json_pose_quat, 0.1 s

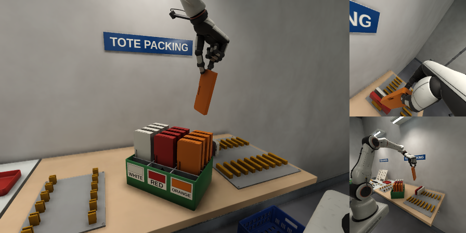R 653 -200 415, 12 -8 -99, -10 -99 7, 4, tips 22 48 176, 22 84 178, 10 64 90, -14 61 80, -31 59 73. Base. Camera 146 399 395, 74 -62 -24, -64 -77 2
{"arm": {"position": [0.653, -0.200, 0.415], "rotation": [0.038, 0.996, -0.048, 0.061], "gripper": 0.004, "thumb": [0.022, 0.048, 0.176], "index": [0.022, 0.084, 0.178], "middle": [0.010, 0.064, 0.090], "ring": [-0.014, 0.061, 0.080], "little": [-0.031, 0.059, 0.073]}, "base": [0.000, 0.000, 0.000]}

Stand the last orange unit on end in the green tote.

{"arm": {"position": [0.628, -0.154, 0.428], "rotation": [0.034, 0.999, -0.013, 0.038], "gripper": 0.000, "thumb": [0.025, 0.073, 0.167], "index": [0.027, 0.059, 0.168], "middle": [0.009, 0.064, 0.090], "ring": [-0.014, 0.061, 0.079]}}
